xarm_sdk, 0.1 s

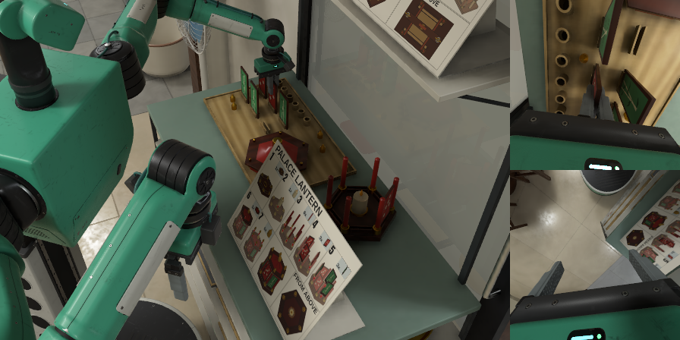R 455 -207 1308, 0 0 -100, 0 100 0, 110. L 295 765 929, 0 0 -100, -76 -65 0, 5. Base. Camera 733 -708 2064, -23 68 -70, 95 31 -2
right.set_servo_cartesian([455.2, -207.4, 1308.1, -179.9, -0.1, -180.0])
right.set_gripper_position(850)
left.set_servo_cartesian([295.1, 765.2, 929.3, -179.8, -0.2, -49.7])
left.set_gripper_position(39)
base.move(0.0, 0.0, 0.0)

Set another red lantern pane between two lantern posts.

right.set_servo_cartesian([455.4, -207.3, 1308.0, -180.0, 0.0, -180.0])
left.set_servo_cartesian([296.0, 765.8, 946.3, -179.9, -0.2, -49.9])
left.set_gripper_position(3)
base.move(0.1, -0.1, 0.0)
